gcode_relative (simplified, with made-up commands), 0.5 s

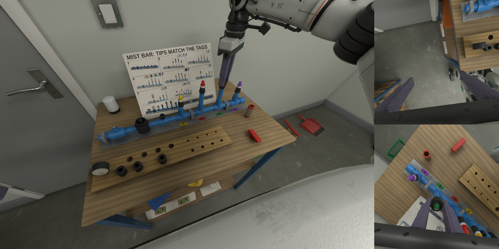R 572 -333 180, -1 0 -100, -59 81 1, 31. L 320 385 190, 0 0 -100, 0 -100 0, 128. Base. Head -18 49. Camera 144 -24 465, 63 -21 -75, -31 -95 0

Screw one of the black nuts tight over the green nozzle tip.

T1 G91 G1 X-0.7 Y-0.4 Z-0.3 A0.1 B0.1 C-56.0 S0.7
